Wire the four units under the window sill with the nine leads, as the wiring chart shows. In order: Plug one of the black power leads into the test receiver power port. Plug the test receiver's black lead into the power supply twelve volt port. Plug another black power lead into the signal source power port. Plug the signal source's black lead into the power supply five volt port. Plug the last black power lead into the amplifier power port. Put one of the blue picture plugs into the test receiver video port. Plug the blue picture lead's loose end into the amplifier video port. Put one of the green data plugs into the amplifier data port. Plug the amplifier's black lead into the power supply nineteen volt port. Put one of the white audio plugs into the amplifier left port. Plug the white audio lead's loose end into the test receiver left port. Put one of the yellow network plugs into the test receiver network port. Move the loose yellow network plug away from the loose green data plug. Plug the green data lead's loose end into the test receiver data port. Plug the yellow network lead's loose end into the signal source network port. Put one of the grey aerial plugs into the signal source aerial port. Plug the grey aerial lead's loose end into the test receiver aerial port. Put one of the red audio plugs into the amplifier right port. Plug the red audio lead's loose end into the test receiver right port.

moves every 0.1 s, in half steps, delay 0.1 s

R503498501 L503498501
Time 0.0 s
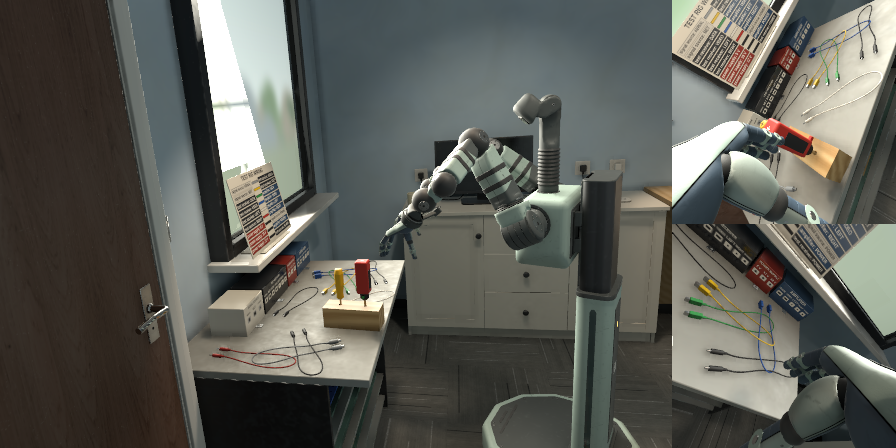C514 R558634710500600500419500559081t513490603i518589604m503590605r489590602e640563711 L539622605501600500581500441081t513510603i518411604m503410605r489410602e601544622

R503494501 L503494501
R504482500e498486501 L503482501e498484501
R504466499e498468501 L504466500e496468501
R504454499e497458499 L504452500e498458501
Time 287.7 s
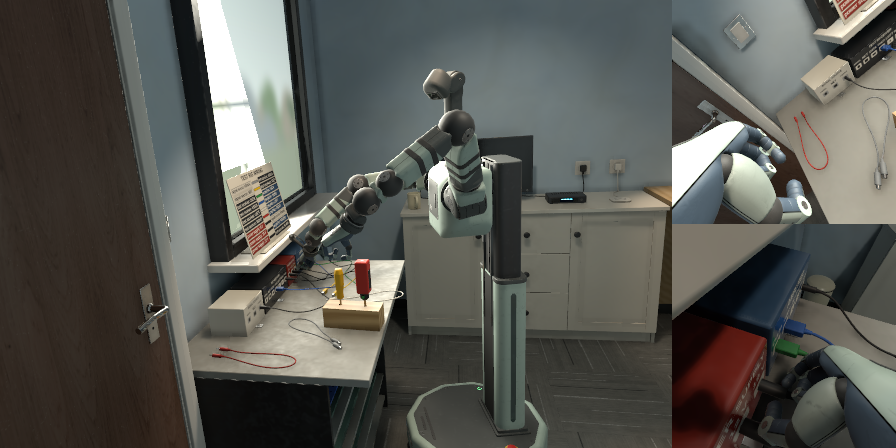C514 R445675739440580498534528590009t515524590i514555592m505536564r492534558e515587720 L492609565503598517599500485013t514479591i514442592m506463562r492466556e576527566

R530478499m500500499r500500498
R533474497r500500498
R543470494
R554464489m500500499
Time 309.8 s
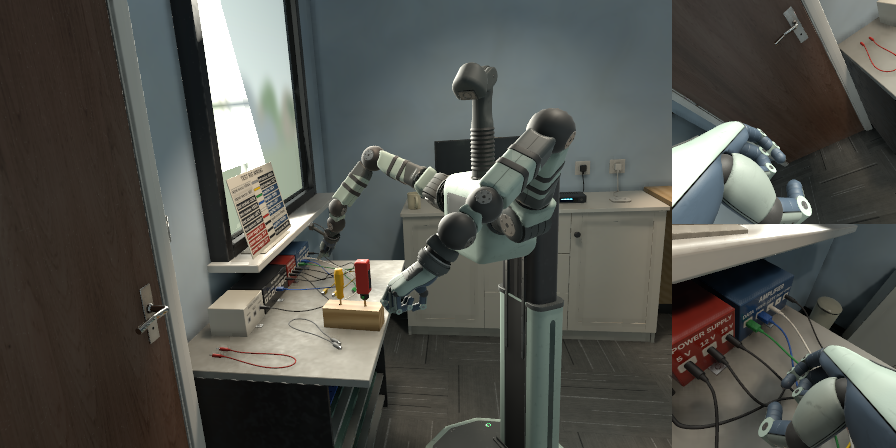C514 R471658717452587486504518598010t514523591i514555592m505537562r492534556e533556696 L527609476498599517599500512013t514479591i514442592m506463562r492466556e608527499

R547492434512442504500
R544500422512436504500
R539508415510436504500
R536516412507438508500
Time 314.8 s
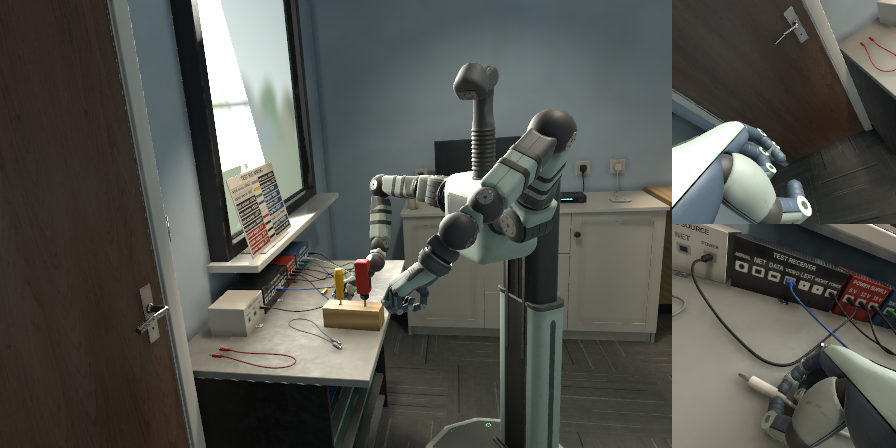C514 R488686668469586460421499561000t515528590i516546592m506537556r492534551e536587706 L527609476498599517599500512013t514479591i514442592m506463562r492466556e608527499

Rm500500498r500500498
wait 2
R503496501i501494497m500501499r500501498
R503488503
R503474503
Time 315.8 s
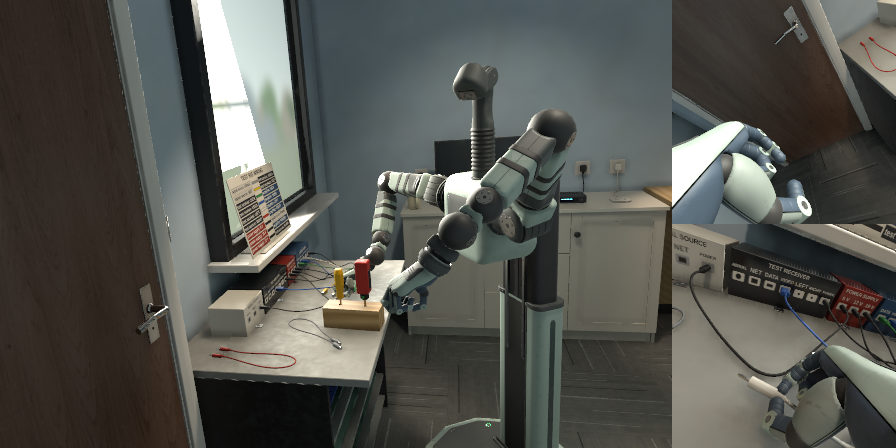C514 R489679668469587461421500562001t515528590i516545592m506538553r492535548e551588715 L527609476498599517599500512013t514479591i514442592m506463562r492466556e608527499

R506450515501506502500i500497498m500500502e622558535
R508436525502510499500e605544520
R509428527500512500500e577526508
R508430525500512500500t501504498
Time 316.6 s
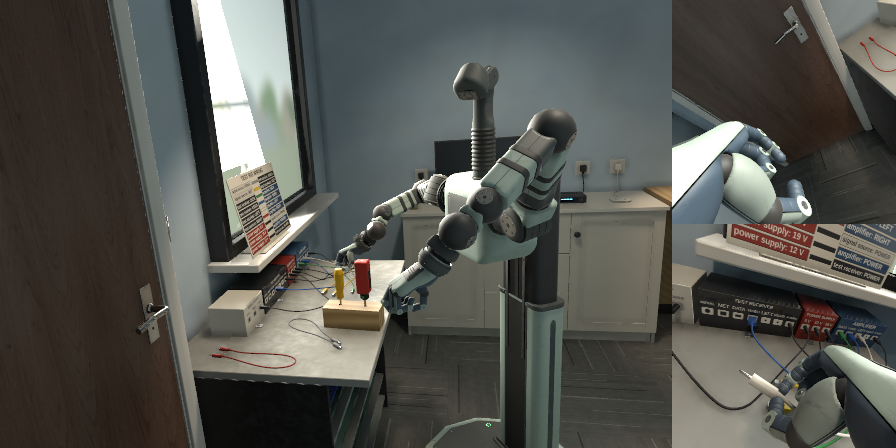C514 R491656676464586465430500572000t515529590i516545592m506537556r492535549e577598720 L527609476498599517599500512013t514479591i514442592m506463562r492466556e608527499

hold
Rm500500501r500500501
hold
hold
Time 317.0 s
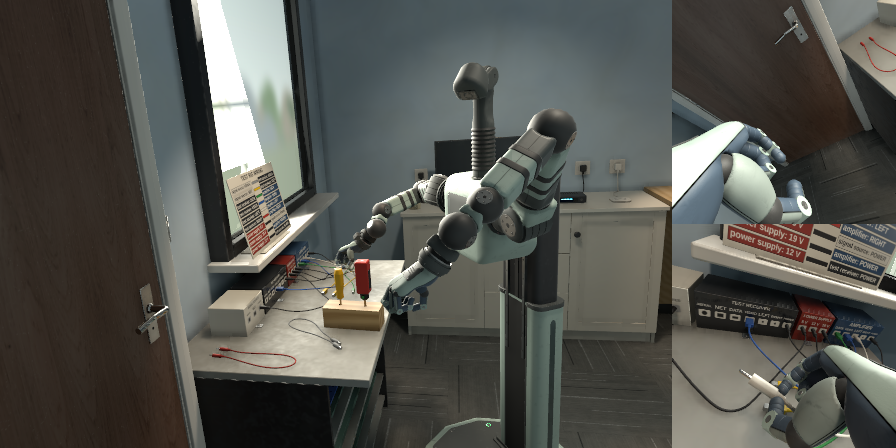C514 R491656676464586465430500572000t515529591i516545592m506537555r492535549e577598720 L527609476498599517599500512013t514479591i514442592m506463562r492466556e608527499

R489494504
R471488514500502500500
R452486521501508497500
R438488527498516494500
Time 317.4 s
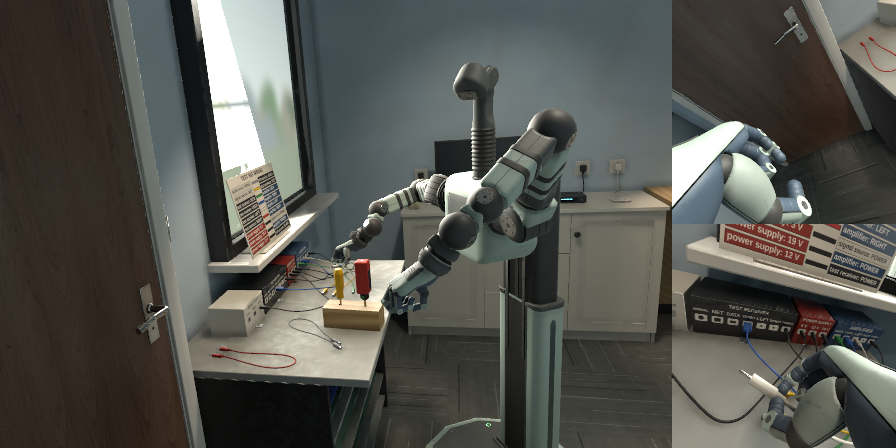C514 R485654679464587466432500574000t515529591i516545592m506537556r492535550e571595720 L527609477498599517599500512013t514479591i514442592m506463562r492466556e608527499

R431492532497526493500
R432500534497534493500
R434510533494540491500
R435518532492544490500t501504498i501497498
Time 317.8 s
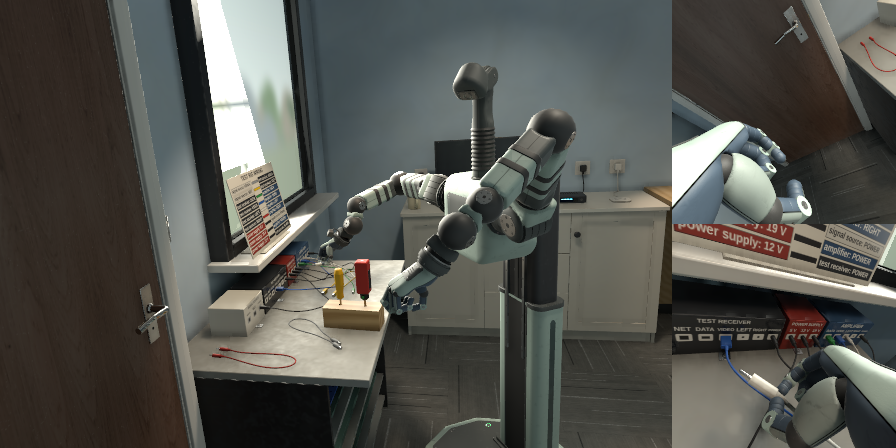C514 R471654685462588471448506585000t515529591i516545592m506537556r492535550e555588717 L527609477498599517599500512013t514479591i514442592m506463562r492466556e608527499

R437528532492550490500t501505498i501496498m500500499r500500499
R443536529490554491500t501506497i501495497m500500498r500501498
R446544526488558492500
R448550521486558493500t501507496i501494496m500500498r500501498
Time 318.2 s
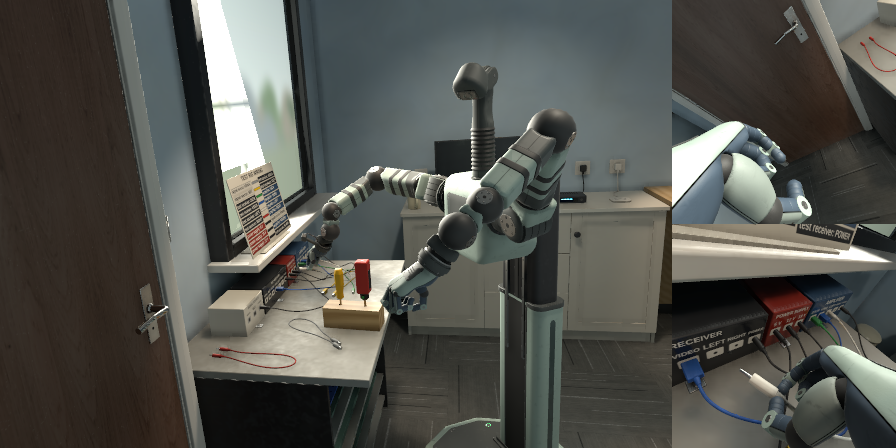C514 R457661693459589479486516598000t515529591i516545592m506537555r492536548e532579703 L527609476498599517599500512013t514479591i514442592m506463562r492466556e608527499

R454552510485554495500i501494497
R461554500487550499500t500508497
R471546488491536499500
R485530478
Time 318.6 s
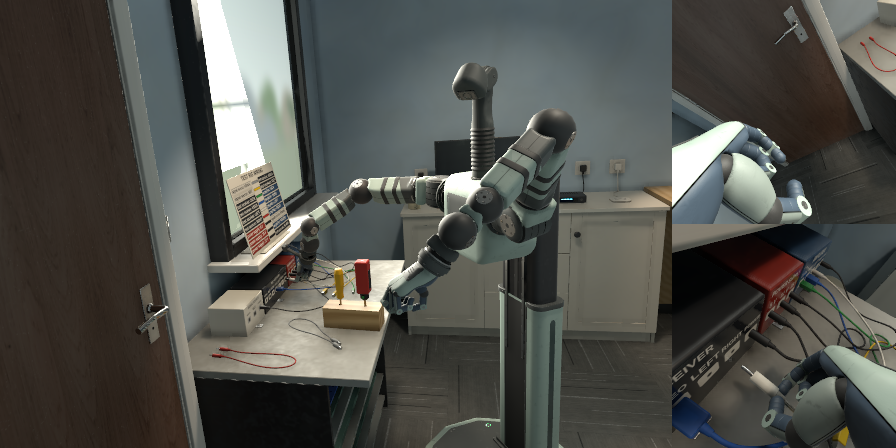C514 R447673694456589487525526593000t515529591i516544592m506537553r492536547e516586683 L527609476498599517599500512013t514479591i514442592m506463562r492466556e608527499

R494514481t501506497
R501502493501502502500t501505497
R502498499t501503498i501496498r500500501
Rm500500502r500499502
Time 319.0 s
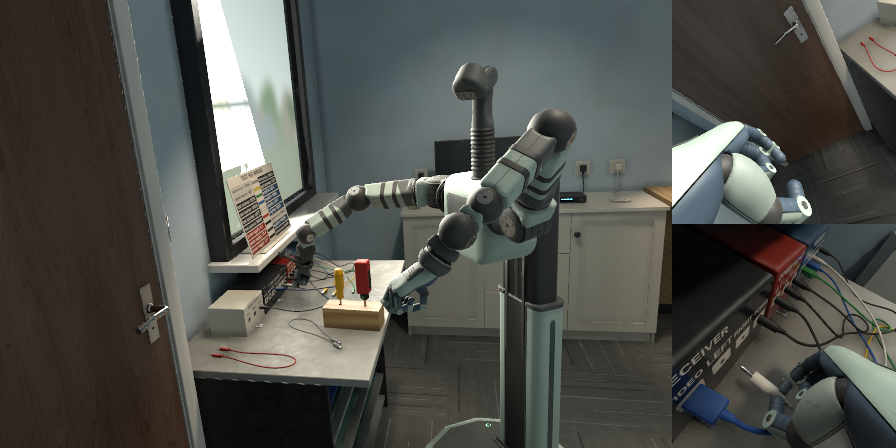C514 R445676691455588488529527592000t515529591i516544592m506537553r492536547e513590676 L527609476498599517599500512013t514479591i514442592m506463562r492466556e608527499

R503498501500498500500
R498500501498496501500
R490502502498494501500
R486502503498494501500
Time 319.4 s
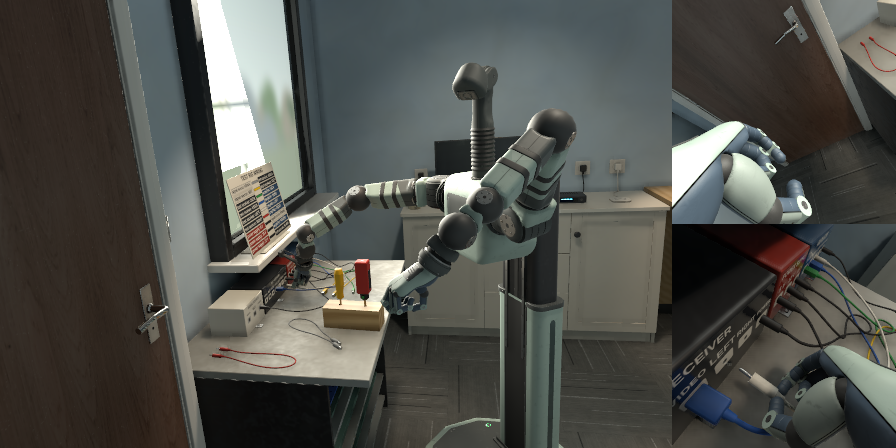C514 R444677691455588487527528592000t515529591i516544592m506537555r492535549e513590676 L527609476498599517599500512013t514479591i514442592m506463562r492466556e608527499

R486500503499496503500
R490498502
hold
hold
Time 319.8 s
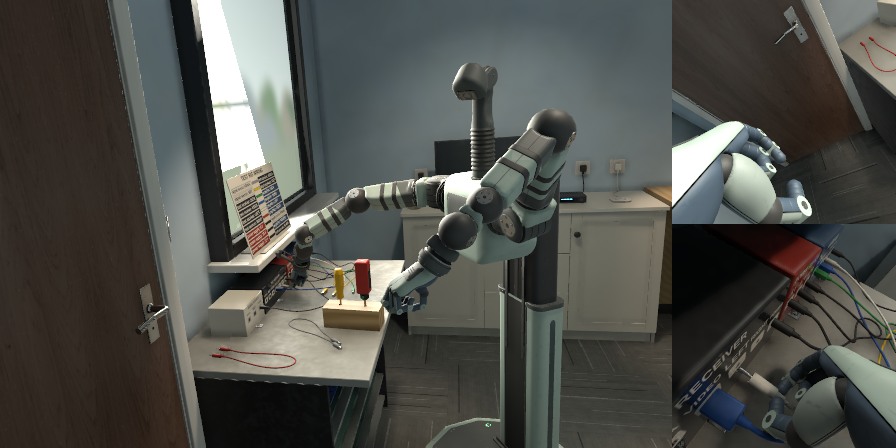C514 R441677691454588485524528593000t515529591i516544592m506537555r492535549e512592674 L527609476498599517599500512013t514479591i514442592m506463562r492466556e608527499

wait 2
Rt500504498m500500501r500500501
R501500502500502500500
R501500502500504500500
R498500501500504500500
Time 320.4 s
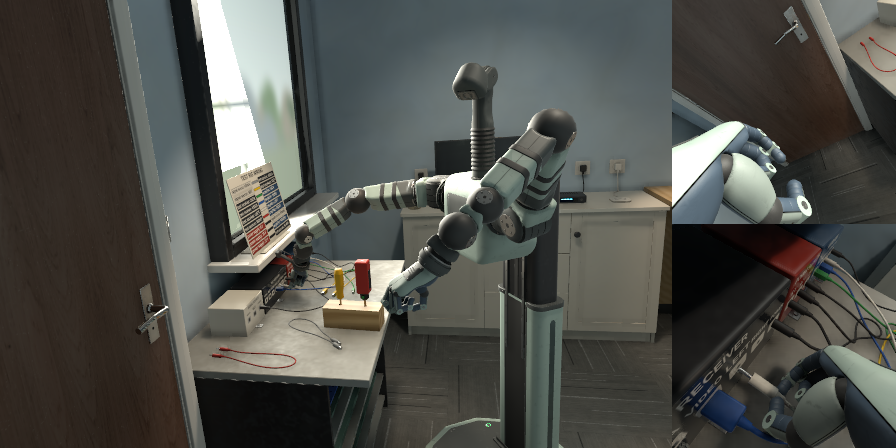C514 R441677691454588486525528593000t514529591i516544592m506537556r492535550e512593673 L527609476498599517599500512013t514479591i514442592m506463562r492466556e608527499

R496500501
R496498501501502502500
R496498501
hold
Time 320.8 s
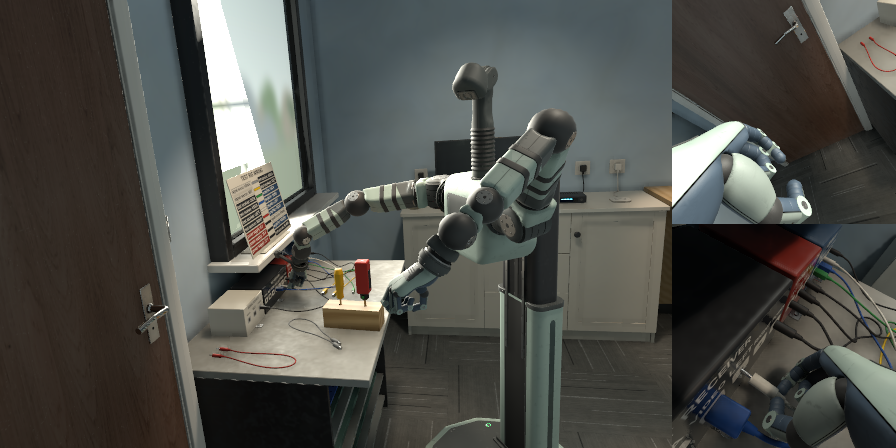C514 R440677692454588487527528592000t514529591i516544592m506537556r492535550e511594671 L527609476498599517599500512013t514479591i514442592m506463562r492466556e608527499

Rt501505498
Ri500495498m500500499r500500499
Rt502506497i501494497m500500498r500500498
Rt502508496i502493496
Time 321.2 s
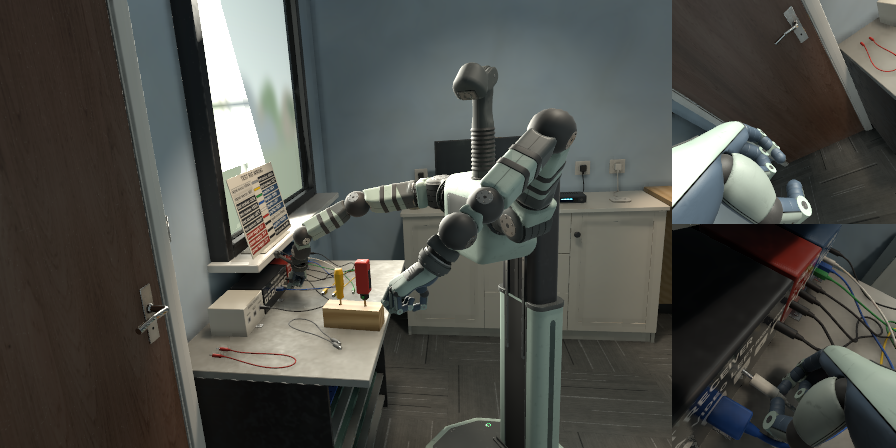C514 R440678692454588487527528592000t514529591i516544592m506537555r492535549e511594670 L527609476498599517599500512013t514479591i514442592m506463562r492466556e608527499

R500494500501502504500t502511495i502490494
R500490500500504506500m500500499r500501499
R497490499501504508500
R501492502503504507500t502510495
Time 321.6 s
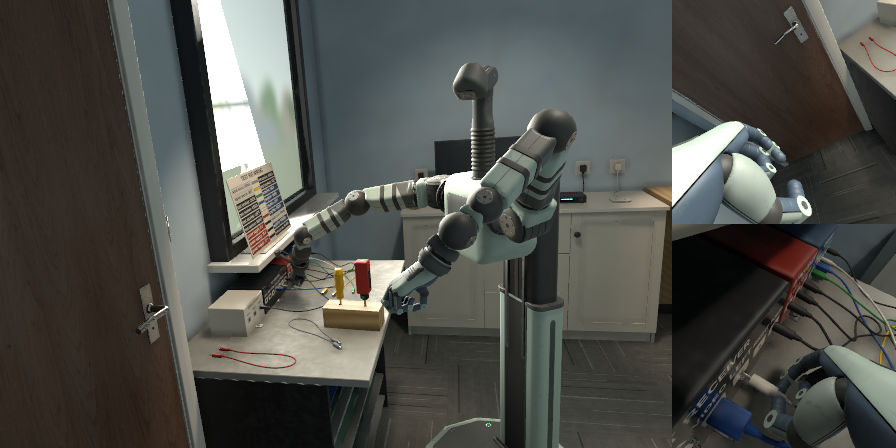C514 R440677692450586489528529592000t513530590i516544592m506537553r492536547e512593672 L527609476498599517599500512013t514479591i514442592m506463562r492466556e608527499

R501490502503504507500
R501490502501506508500
R500490500502504510500
R498490501503504507500
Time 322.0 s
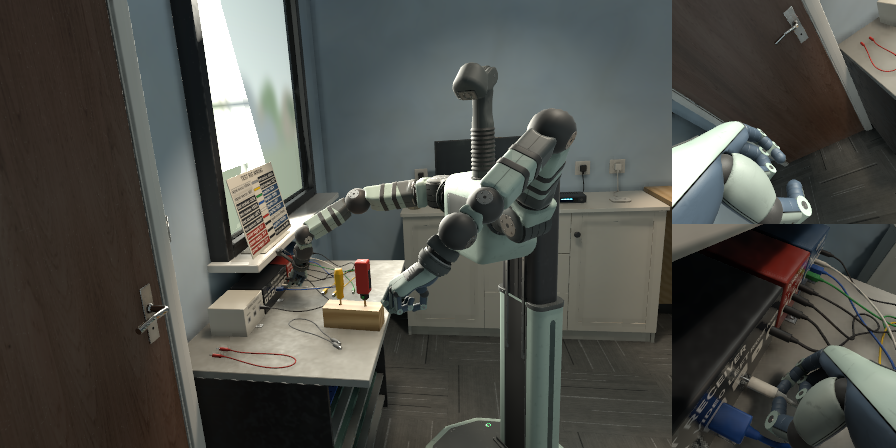C514 R440675692445583492530529591000t513530590i516544592m506537553r492536547e512592674 L527609476498599517599500512013t514479591i514442592m506463562r492466556e608527499

R494494502
R492496501
R488496503501500502500
R488496503
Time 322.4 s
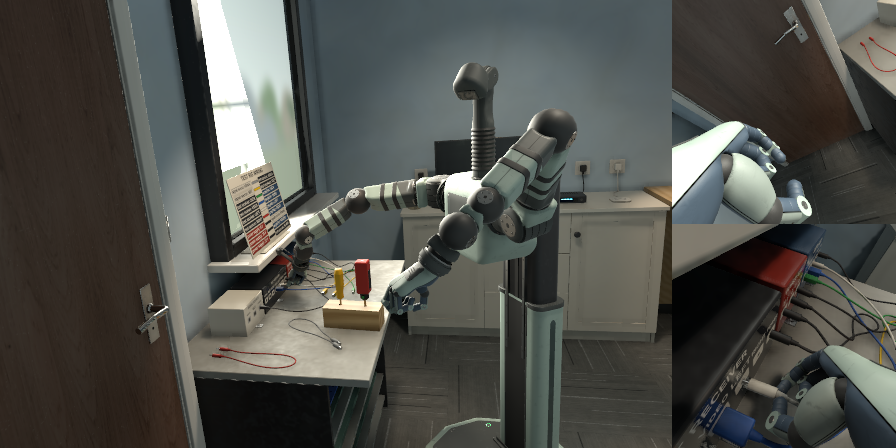C514 R439675693444583493531528591000t512531590i516545592m506537553r492536547e512592673 L527609476498599517599500512013t514479591i514442592m506463562r492466556e608527499

R486494501
R484494502
R481492501
R477492501
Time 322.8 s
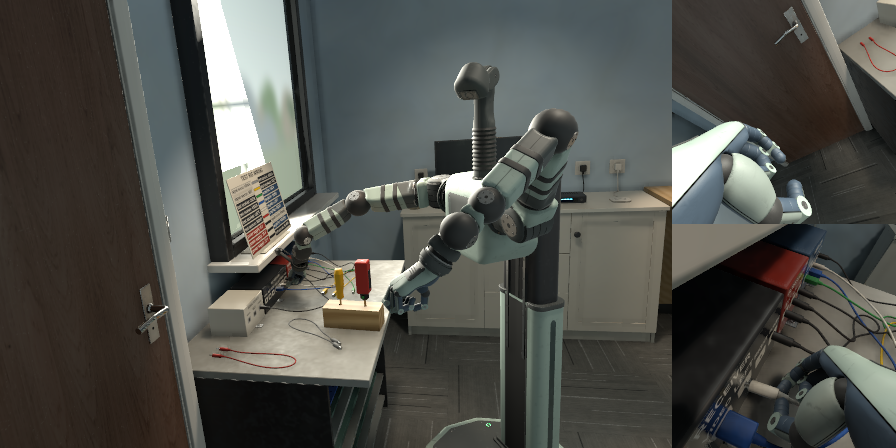C514 R438675693445583494531528591000t510531589i516545592m506537553r492536547e511594671 L527609476498599517599500512013t514479591i514442592m506463562r492466556e608527499

R475492501
R472492500
R472492500
hold
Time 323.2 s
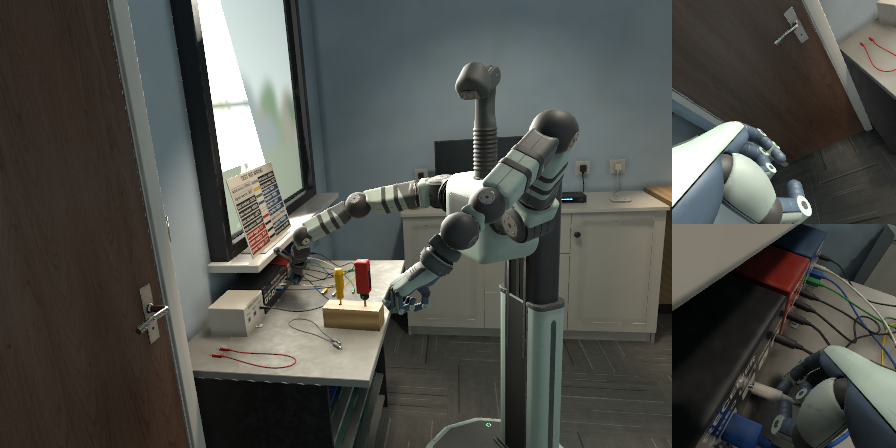C514 R437674693445583494532528591000t506531588i516546592m506537553r492536547e511595668 L528609476498599517599500512013t514479591i514442592m506463562r492466556e607527499

hold
R487494499
hold
hold
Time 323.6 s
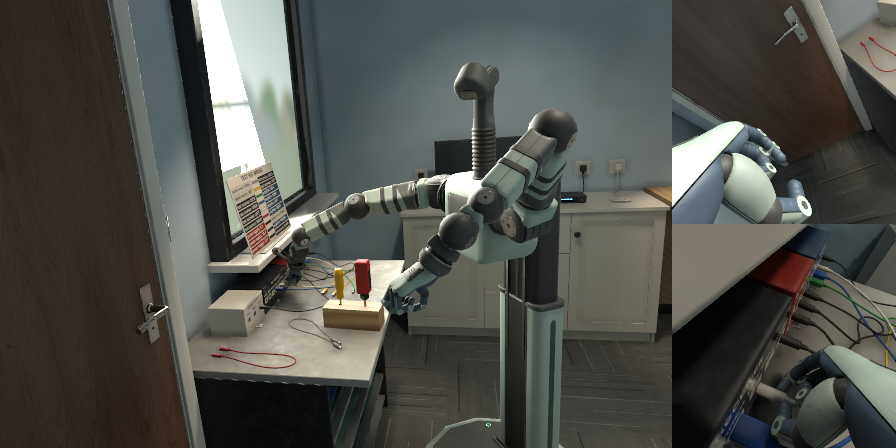C514 R435674693445583494531528591000t507531589i516546593m506537553r492536547e510596667 L527609476498599517599500512013t514479591i514442592m506463562r492466556e607527499

R497494499
R504496499t507507497i502490494
Rt501503499i500497499
Rt498500499i500501500
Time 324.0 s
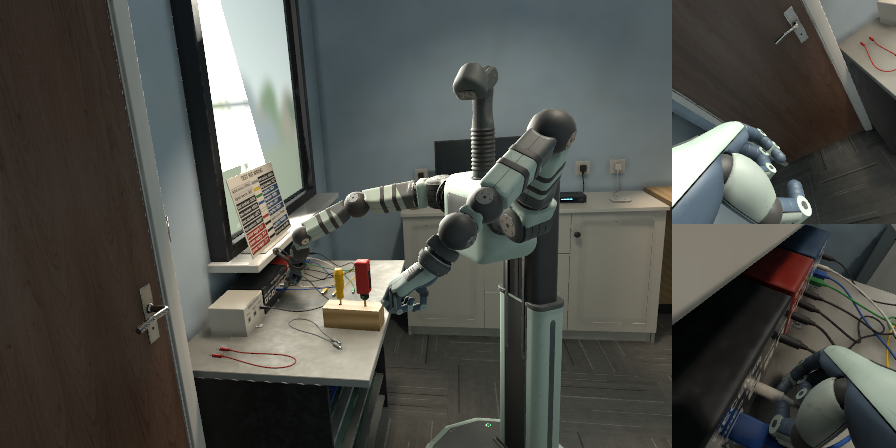C514 R436675693444583493531528591000t508530590i515546593m506537553r492536547e511594669 L527609476498599517599500512013t514479591i514442592m506463562r492466556e608527499

hold
Rt500499500i501501500
Rt500499500i500500499
Rt500496500i500502499
Rt502492500i499508498m500499503r500499502
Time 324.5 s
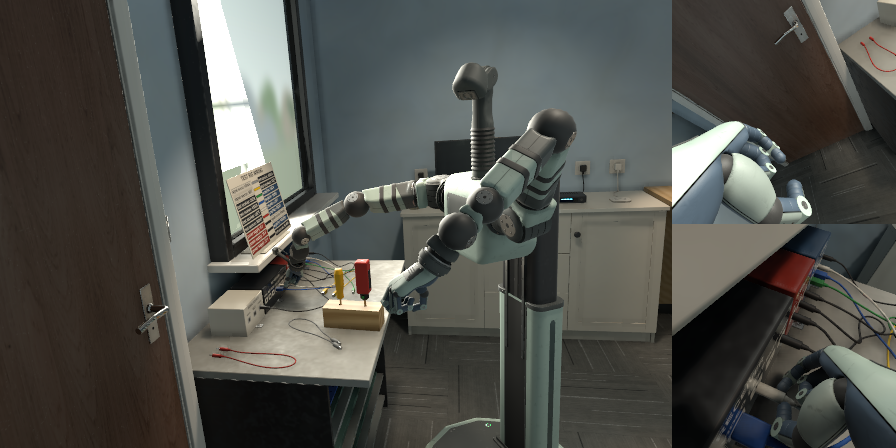C514 R435674693444582493531528591001t506529589i515549593m506537553r492536547e511594669 L527609476498599517599500512013t514479591i514442592m506463562r492466556e608527499

Rt505494501i499508498m500500505r500499504
R504498500t506497501i499505499m500499506r500499504
Rt506500501i500501500m499500505r500499505
Rt504501501i500499501m499500504r500499504
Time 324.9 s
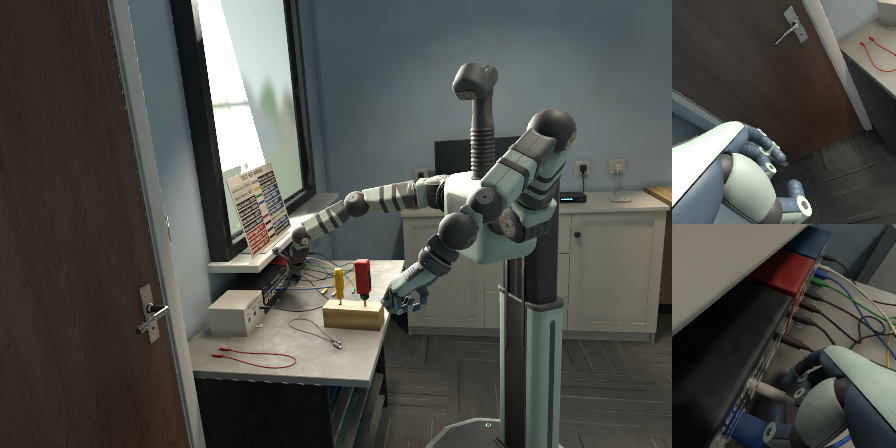C514 R435674693444582493530528591011t511523590i514556591m506536559r492535551e511594669 L527609476498599517599500512013t514479591i514442592m506463562r492466556e608527499

R504498500i500498500r500499503
R515490500m500500502r500499502
R524480501
R530476499
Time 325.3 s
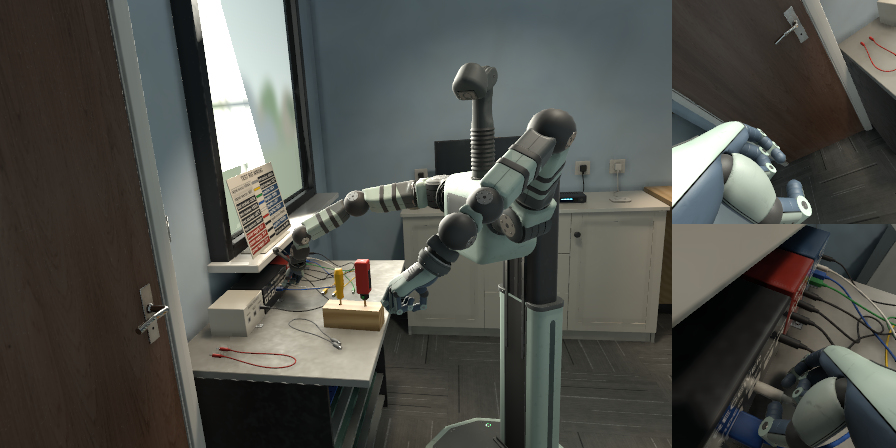C514 R437674693444583493531528591009t514524591i514555592m505536562r492534555e511593671 L527609476498599517599500512013t514479591i514442592m506463562r492466556e608527499

R533474496
R542468492
R553464487
R562460484e531474550
